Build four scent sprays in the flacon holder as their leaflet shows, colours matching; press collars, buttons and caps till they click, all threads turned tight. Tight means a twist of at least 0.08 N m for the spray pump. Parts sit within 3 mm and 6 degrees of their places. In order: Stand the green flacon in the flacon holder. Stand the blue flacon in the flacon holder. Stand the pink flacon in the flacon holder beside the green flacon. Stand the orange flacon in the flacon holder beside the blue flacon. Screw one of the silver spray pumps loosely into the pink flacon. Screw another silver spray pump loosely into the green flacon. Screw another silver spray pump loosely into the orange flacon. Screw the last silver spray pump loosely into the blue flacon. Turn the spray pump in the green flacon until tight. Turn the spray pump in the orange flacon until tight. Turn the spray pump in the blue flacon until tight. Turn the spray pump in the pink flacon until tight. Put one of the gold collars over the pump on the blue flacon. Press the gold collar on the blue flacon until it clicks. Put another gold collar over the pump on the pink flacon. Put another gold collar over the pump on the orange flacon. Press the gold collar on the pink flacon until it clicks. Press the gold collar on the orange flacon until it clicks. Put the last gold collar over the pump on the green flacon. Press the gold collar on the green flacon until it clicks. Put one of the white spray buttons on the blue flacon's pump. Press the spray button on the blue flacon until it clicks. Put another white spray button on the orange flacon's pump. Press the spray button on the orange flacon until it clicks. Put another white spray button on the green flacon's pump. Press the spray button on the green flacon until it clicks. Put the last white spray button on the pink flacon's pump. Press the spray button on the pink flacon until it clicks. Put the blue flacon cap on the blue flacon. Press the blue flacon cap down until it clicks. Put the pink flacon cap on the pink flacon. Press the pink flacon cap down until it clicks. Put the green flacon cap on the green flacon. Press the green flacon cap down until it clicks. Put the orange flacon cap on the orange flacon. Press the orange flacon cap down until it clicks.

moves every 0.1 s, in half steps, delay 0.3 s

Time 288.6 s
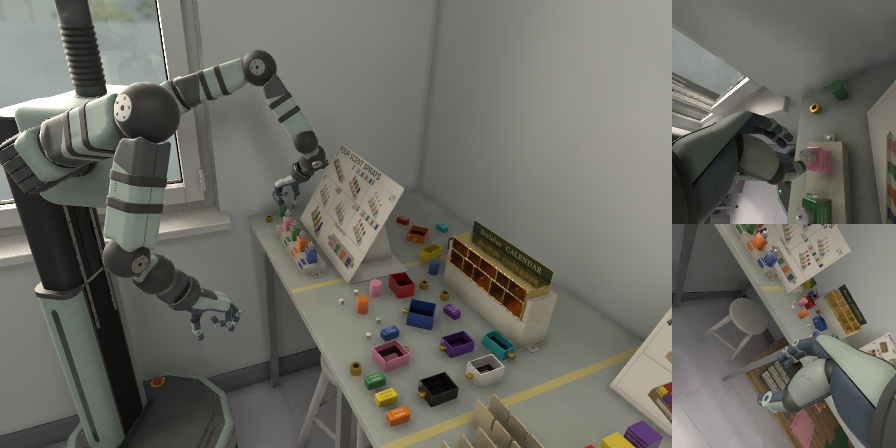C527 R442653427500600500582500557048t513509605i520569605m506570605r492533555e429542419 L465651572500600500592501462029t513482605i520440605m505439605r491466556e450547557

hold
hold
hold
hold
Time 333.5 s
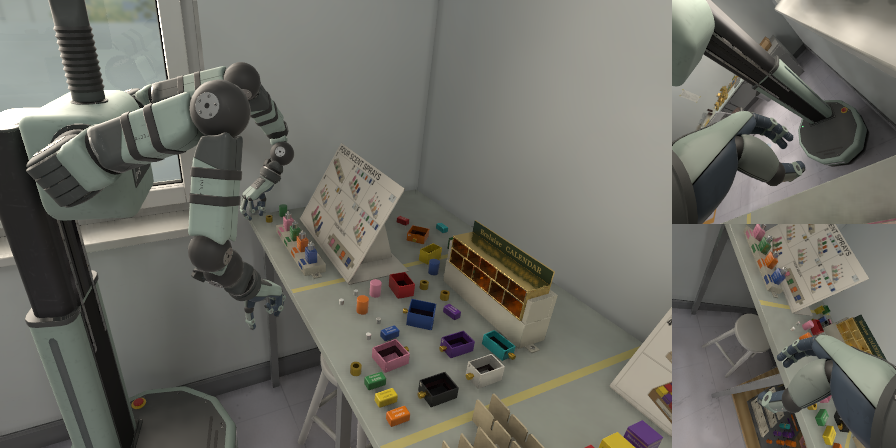C527 R470652440500600500557500582048t513509605i520569605m506570605r492533555e460542428 L439650555500600500574500567029t512481604i520439606m505440605r491467555e440550540

B514465584
B514465584
B514466582
B513467580
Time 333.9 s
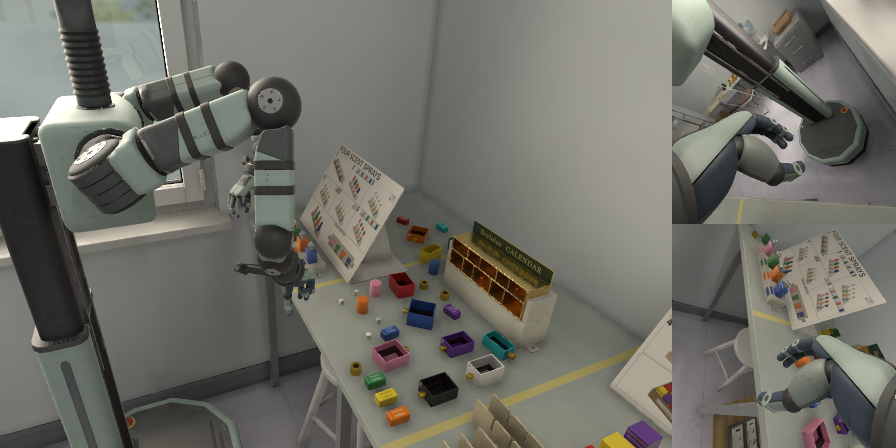C527 R483653452500600500539500592048t513509605i520569605m506570605r492533555e474542437 L429650558500600500558500581029t512481604i520439606m505440605r491467555e434550543

B512469577
B511471571
B511473565
B510475560
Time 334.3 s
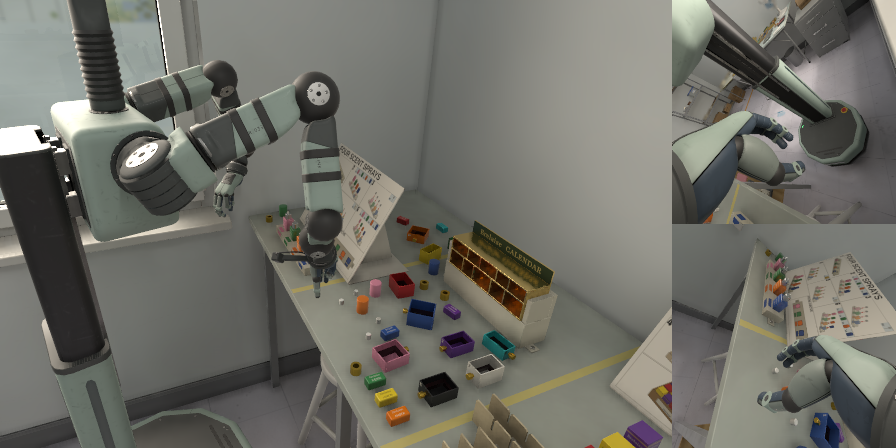C527 R496653471500600500513500599048t513509605i520569605m506570605r492533555e493542456 L416650559500600500535500594029t512481604i520439606m505440605r491467555e423550546

B508478552
B506481545
B505485535
B504488527
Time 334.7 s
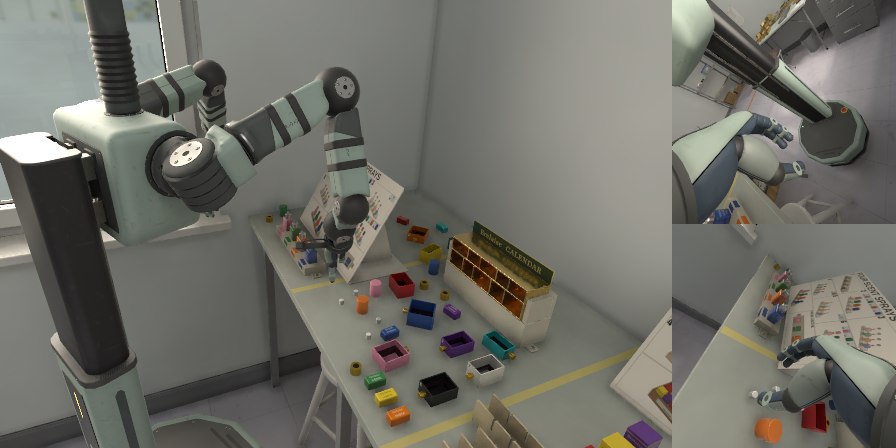C527 R502653486500600500495500600048t513509605i520569605m506570605r492533555e501542471 L407650558500600500517500598029t512481604i520439606m505440605r491467555e417550547

B503492517
B501497509
hold
hold
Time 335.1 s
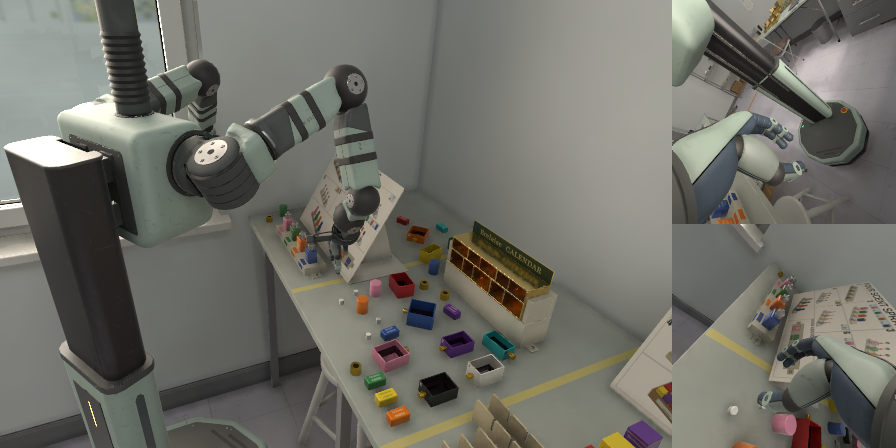C527 R504653493500600500487500599048t513509605i520569605m506570605r492533555e504542477 L403650557500600500509500600029t512481604i520439606m505440605r491467555e414550546

hold
hold
hold
R524502490500502500500t500501500i500499500m499499500 L520500497500484500500t501501501i500499500m500498500
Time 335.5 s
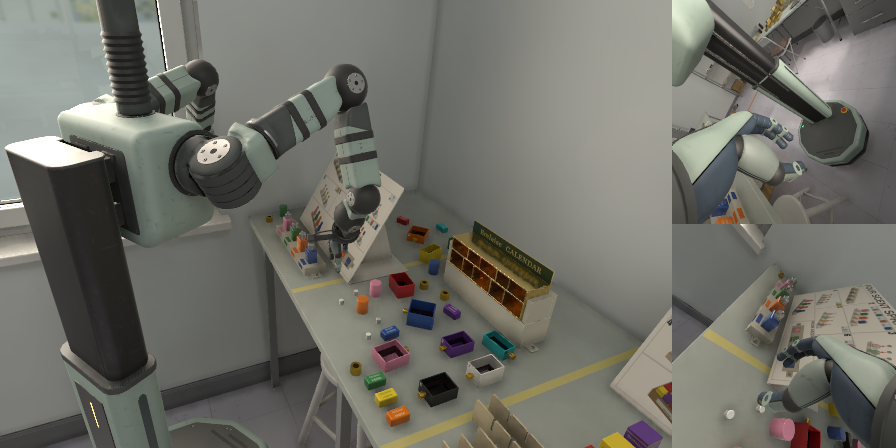C527 R503652493500600500486500599048t513509605i520569605m506570605r492533555e504542478 L402650557500600500509500600029t512481604i520439606m505440605r491467555e413550546

R551504483500506500500t500505500i500495500m499495500 L540504496500468500500t501502501i500498500
R576506474500508500500 L562506494500452500500t500502500m500498500
R594508470500510500500t500505500i500495500m500495500 L577506492500440500500
R605510472500510500500t500504500m500496500 L585506492500434500500
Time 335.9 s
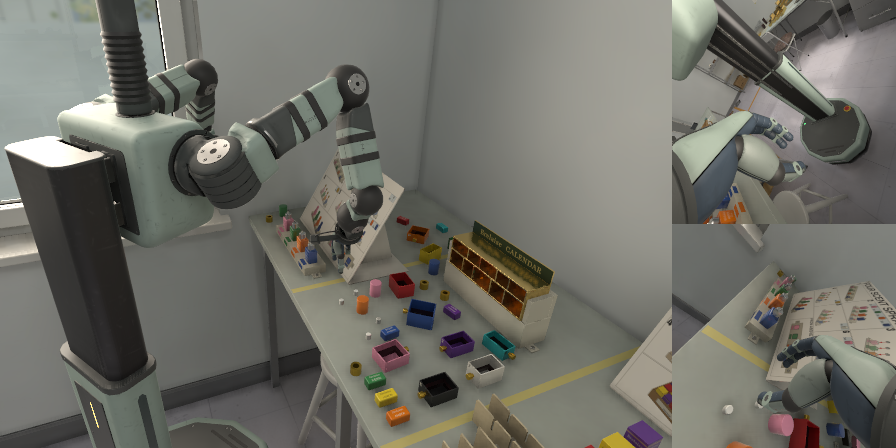C527 R508653492500600500488500599045t513510605i520567605m505568606r492533555e507543476 L407650557500600500498500600031t513483605i520439606m505439605r491467555e412550547

R610510484500512500500t500513498i499493499m500493498r500500499 L586508494500430500500
R610510503500512500500t499500500i500499500m500499500r500500501 L582510499500430500500
R605510522502512499500t500499500i500501500r500500501 L574508506500430500500
R601510541501512497500 L566508516502430499500
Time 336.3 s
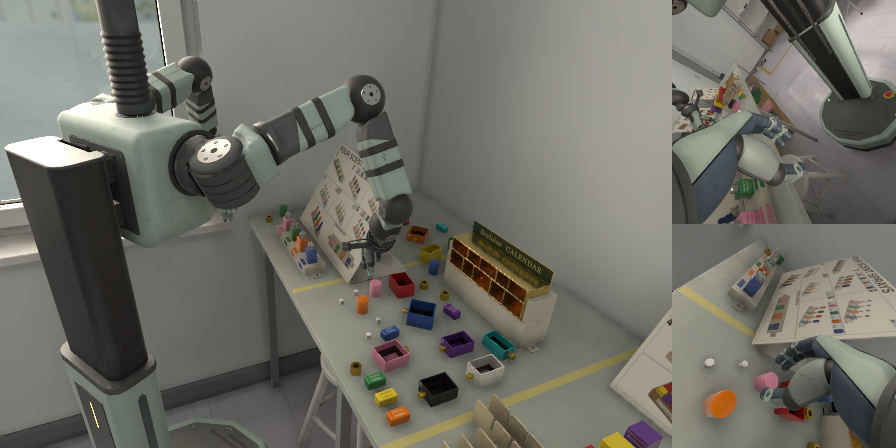C527 R527655487500600500494500600035t513515605i520563605m505563605r492533555e512546469 L422652556500600500459500591033t512484604i520438606m505438605r491467555e409549549

R593510555499510498500t500499500 L555508525502432499500
R588512563500510500500 L545510535500430500500
R578518558502510499500 L537510545500430500500
R549532538 L527508554500430500500
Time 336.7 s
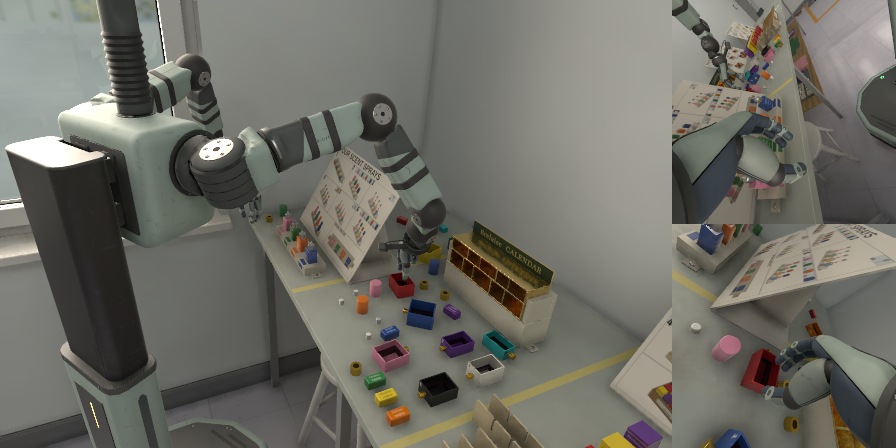C527 R552658494499600499504501600033t513517604i520562605m505562605r492533556e519555464 L439654559500600500416500555033t512484604i520438606m505438605r491467555e407547550

R518542514 L516508563502432499500
R501530502 L507508576502432499500
L501508582499432498500
L497508586499430498500
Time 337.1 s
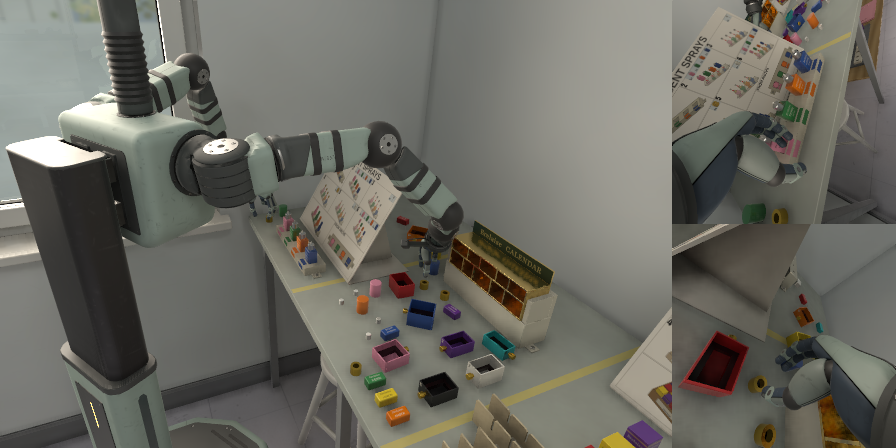C527 R564665503499600500508500600033t513517604i520562605m505562605r492534556e521569462 L446656570499600500400499507033t512484604i520438606m505438605r491467555e406547551

L495510588500430500500
L497514582503436501500
L498522569502444499500
R497498499500502500500 L496534540500466500500
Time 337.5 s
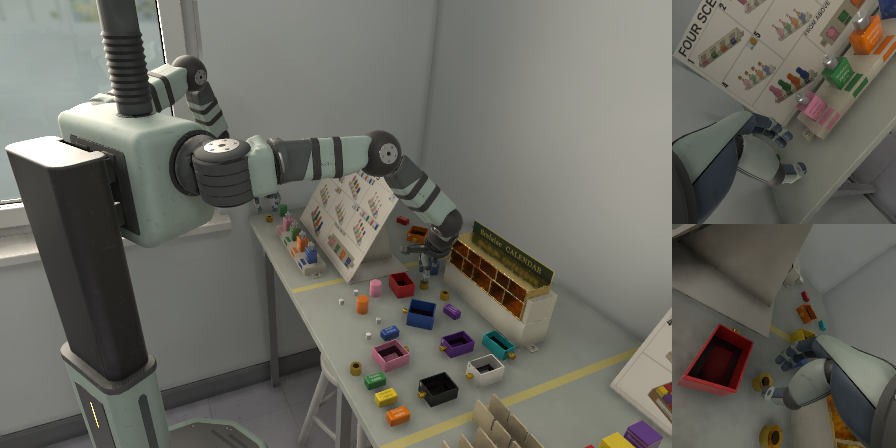C527 R563666502500600500508500600033t513517604i520562605m505562605r492534556e521570462 L446658588500600499409500458033t512484604i520438606m505438605r491467555e404549553

L495540515
L497528502
L497510499502500499500
hold
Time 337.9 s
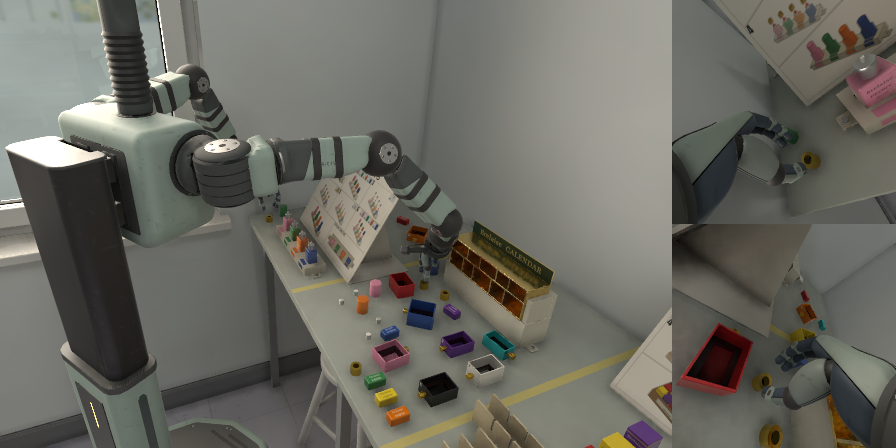C527 R564666503500600500509500600033t513517604i520562605m505562605r492534556e521570462 L446665598500600499424499435033t512484604i520438606m505438605r491467555e405556554

hold
hold
hold
R498510497 L493512497
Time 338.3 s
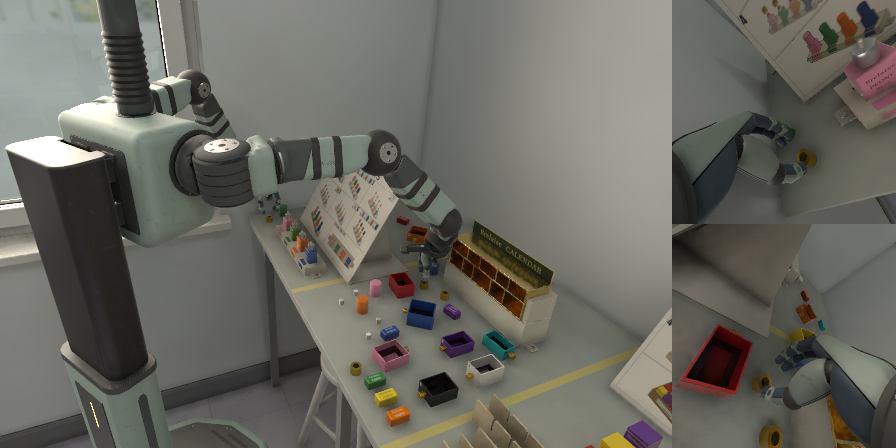C527 R564666503500600500509500600033t513517604i520562605m505562605r492534556e521570462 L446667598500600500424500435033t512484604i520438606m505438605r491467555e405558555

R500524493 L492524495
R500530493 L492530495
R498526497 L496526498
R496514498 L497516499
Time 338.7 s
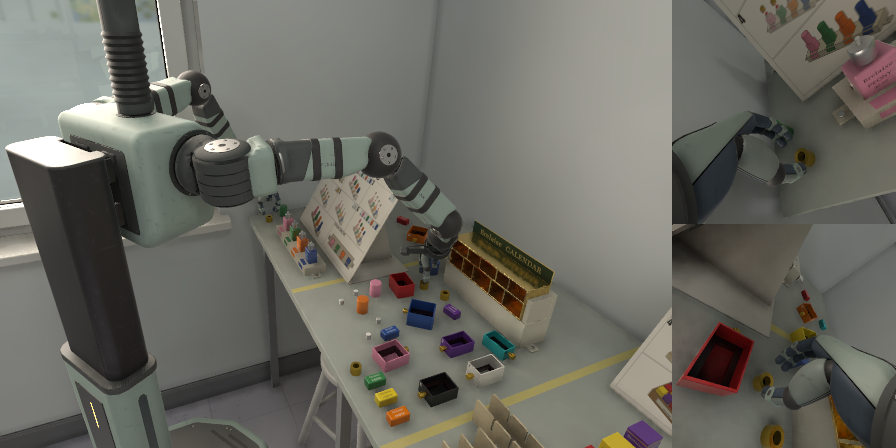C527 R564669502500600500509500600033t513517604i520562605m505562605r492534556e521573461 L445669598500600500424500435033t512484604i520438606m505438605r491467555e405560555

hold
hold
hold
hold
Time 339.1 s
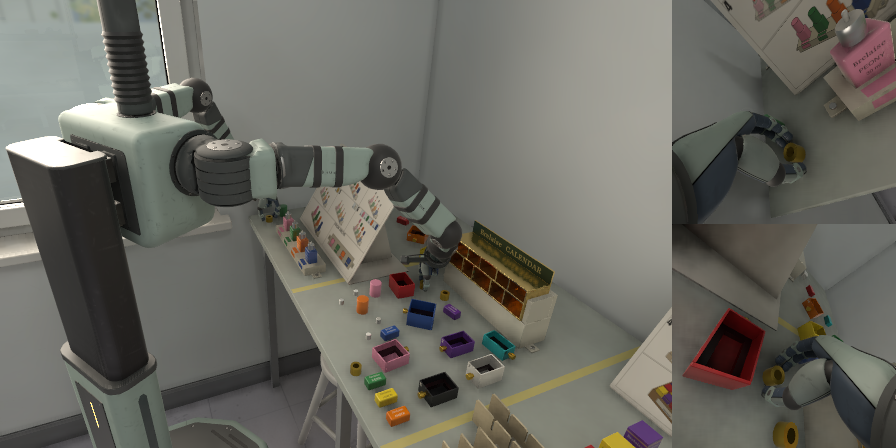C527 R564673501500600500509500600033t513517604i520562605m505562605r492534556e522576461 L445673598500600500424500435033t512484604i520438606m505438605r491467555e405563555

R497498499t500501500i500498500m500498500 L497500499t500498500i500503500m500502500
R496500500t500505500i500495500m500495500 Lt500495500i500506500m500505500
R496500500m500495500 L496500500i500506500
Rt500504500i500495500m500494500 L496500500t500496500i500506500m500505500
Rt500504500i500495500m500495500 Lt500496500m500504500
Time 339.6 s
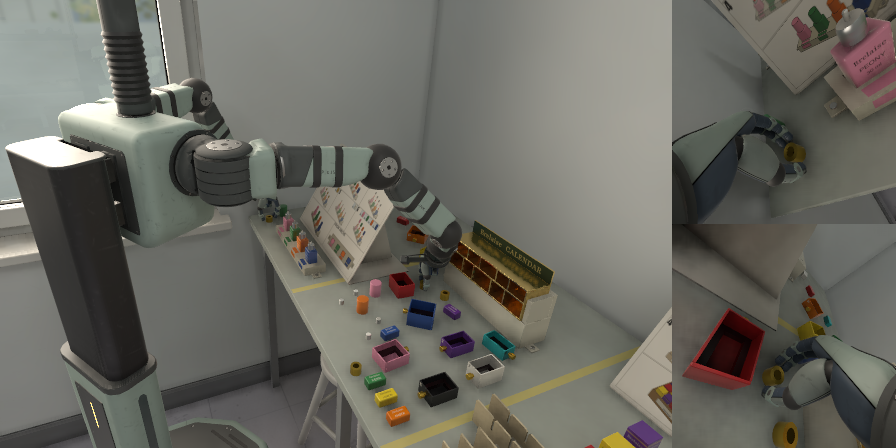C527 R564673501500600500509500600030t513518604i520560605m505560606r492534556e522577461 L445673598500600500424500435029t512482604i520440606m505440605r491467555e405563555

Lm500503500
Rt500504499m500498499r500500499 Li500503499m500501499
R497494499t501510497i499496498m500495497r500500498 Lt501492498i499506498m500503498r500500499
R497474499t501516495i499493497m500492496r500500497 Lt502486496i499509498m500506498r500500497
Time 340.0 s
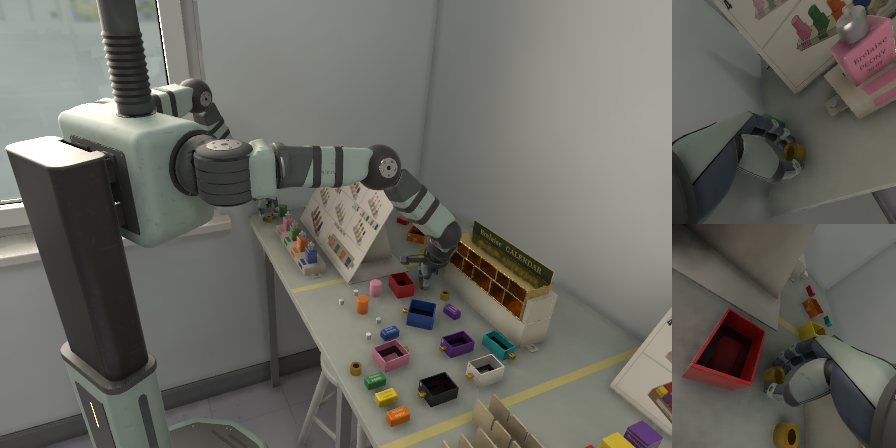C527 R564673502500600500509500600020t513522604i520555605m505554606r492534556e522577461 L445673598500600500424500435020t512478604i520445606m505445605r491467555e405563555

R493452497m500493497 Lt502484495i499508497m500506498
R480430491500498500500i499492498r500500498 Lt502484495i498510497m500507498
R463420485m500493498r500500498 Li498511497r500500498
R436432473499494498500r500500498 Lt501487496i498510497m500506498r500500498
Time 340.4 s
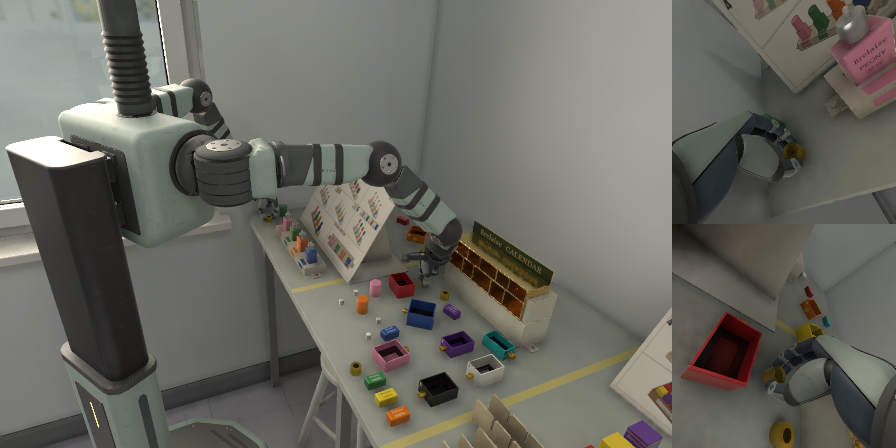C527 R564668501500600500509500600016t513525604i520554605m505553605r492534553e522572461 L445673598500600500424500435017t513476604i521446606m505447604r491466553e405563555

R414456464499492498500 Lt501490498i499508498m500504499r500500498
R404474459500492500500i498493498r500500498 Lt501489497r500499498
R399484459499492503500 Lt502489497r500499498
R397488463498492501500 Lt502489497r500499498
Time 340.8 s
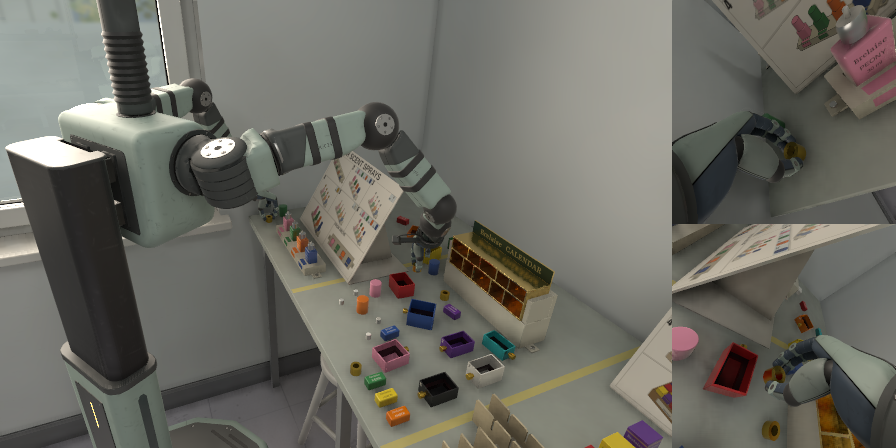C527 R552655497501600500505500600016t513525604i521554605m505553605r492534551e518553465 L444673598500600500424500435017t512477604i520447606m505447605r491466550e405563555

R396486473500492500500r500501498 Lt502490498i498507498m500503499
R393484486500490500500 Lt502491498i498506498r500499499
R393484503498490501500 Lr500499499
R397484524499490503500e457480545 Lt501492498m500502499r500499499
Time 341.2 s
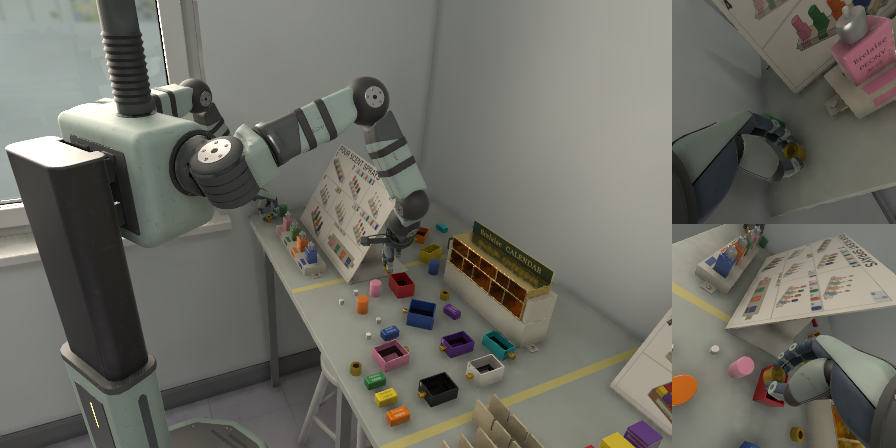C527 R531653489500600500500500600017t513524604i520554605m505553605r492534549e513544468 L445673598500600500424500435017t512477604i521447606m505447605r491465548e405564555

R403486544501490502500r500501499 Lt501491498
R414486563500490500500 Lt501490498m500503499
R423486573500492500500 Lt501489497i499507498
R430486581500492500500 Lm500504499
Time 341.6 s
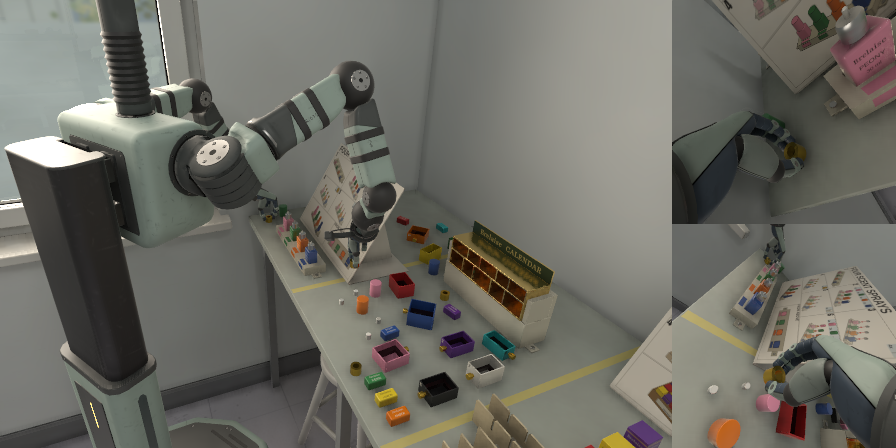C527 R510650494500600500492500600017t513525604i520554605m505553605r492535548e504539476 L444673598500600500424500435018t513477604i520447606m505447605r491464547e405564555

R434488583500492500500
R438488583500492500500
R444490577501494502500
R456500558501494502500e469498515
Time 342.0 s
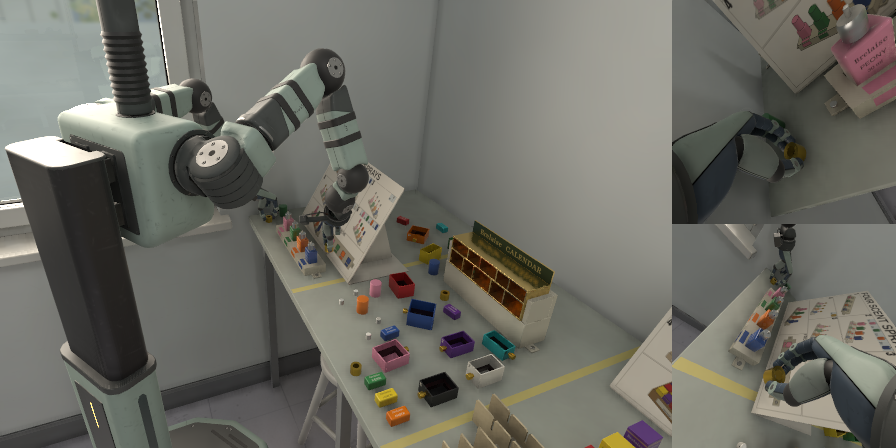C527 R495647511500600500486500599017t513525604i520554605m505553605r492536547e489535487 L444673598500600500424500435017t513477604i520447606m506447605r491464547e405564555

R473510536e493506507 Lt501491498m499503499
R489510516e501508506
Li499506499
hold
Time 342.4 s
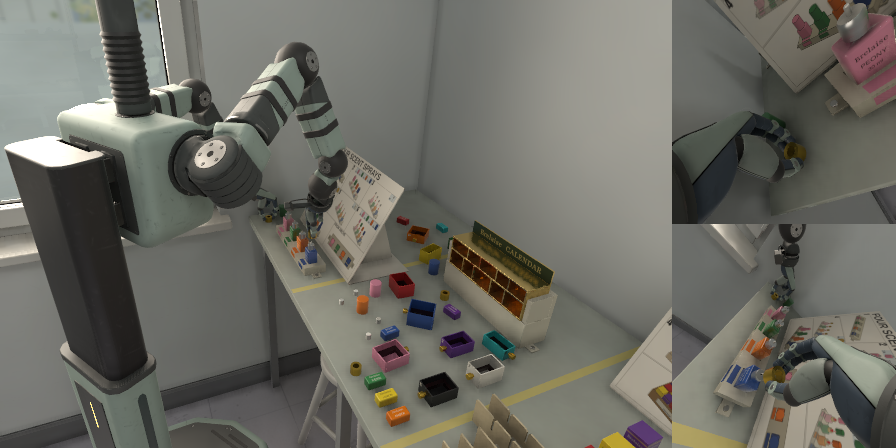C527 R486647524500600500482500598017t513525604i520554605m505553605r492536547e480534491 L444673598500600500424500435017t513477604i520447606m505447605r491464547e405564555

hold
Lt501492498m501502499
Lt501494498i499505498m501501499
Lt501495499i500504498r500500501
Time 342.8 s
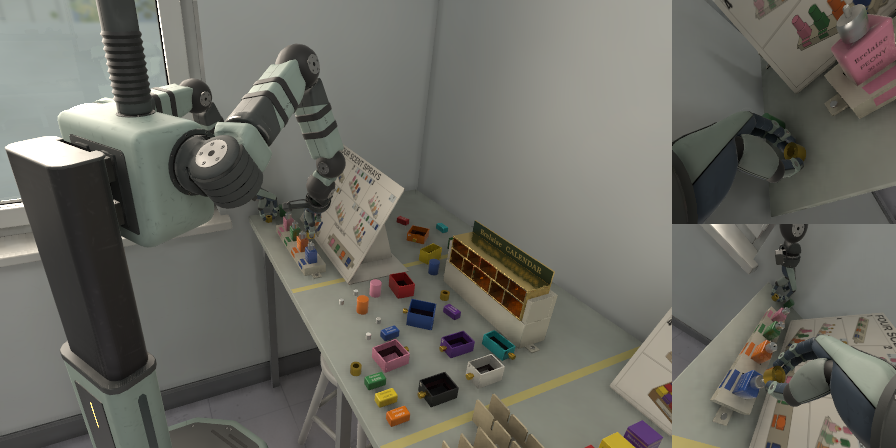C527 R485648524500600500482500598017t513525604i520554605m505553605r492536547e480535492 L444673598500600500424500435017t512477604i520446606m505447605r491464547e405563555

Lt501496499r500501502
Lt501491498i499505499m500503499
Lt502488497i499507499m499504499
Li499507498r500499499
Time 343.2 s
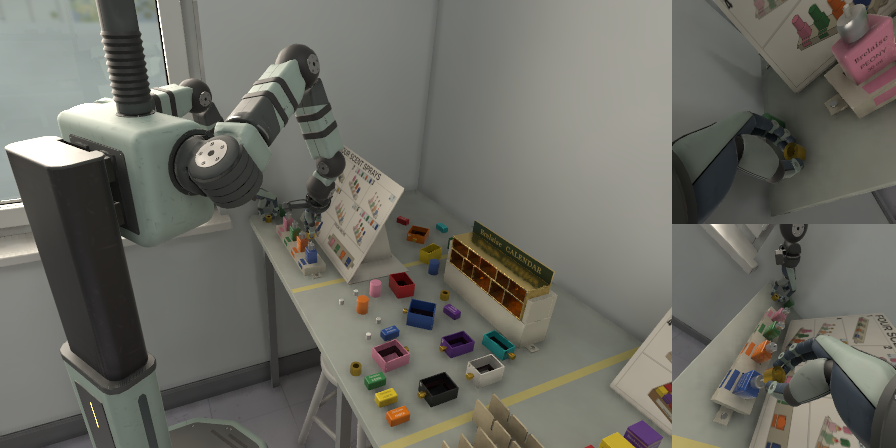C527 R486648524500600500482500598017t513525604i520554605m505553605r492536547e480535492 L444673598500600500424500435018t513478604i521447605m506447605r491464548e405564555

R501500497 Lt502488497i499508498m500505499
Lm500504499
Lt501490498i498507498m500503499r500500499
R501498497 Lt501492498i498506498m500502499
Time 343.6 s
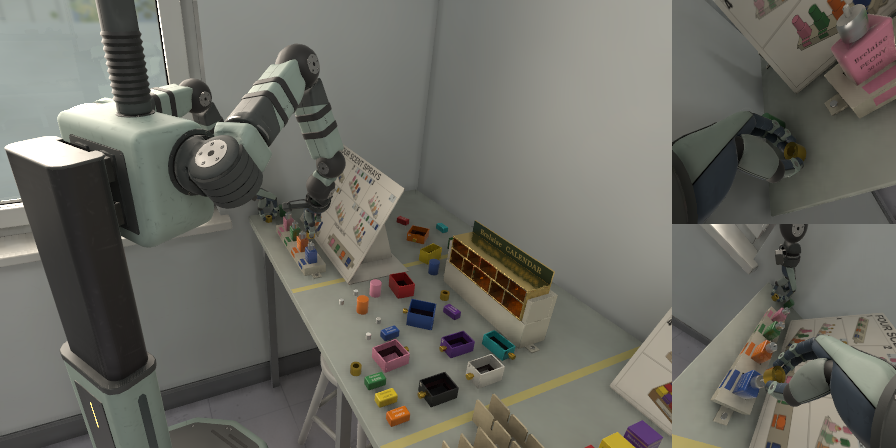C527 R485648524500600500482500598017t513525604i520554605m505553605r492536547e480535492 L444673598500600500424500435017t513477604i521447606m505447605r491464548e405563555

Lt501494498i499505498m500501499
R499506498 Lt501495499i499504499r500500501
R499518498 Lt501494499r500501502
R498526497 Lt501490498i499506498m500503499
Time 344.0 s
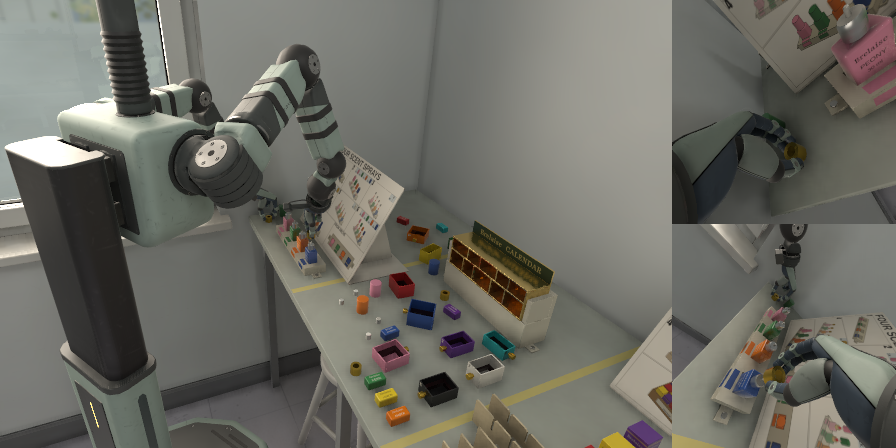C527 R486648524500600500482500598017t513525604i520554605m505553605r492536547e480535491 L444673598500600500424500435017t513477604i520447606m505447605r491464547e405563555

R501528497 Lt502487497i499508498m500504499r501500500
R501530497 Lr500499499
R499528498 Lt502488497
R498522497 Lt501490498i498507498m500503499
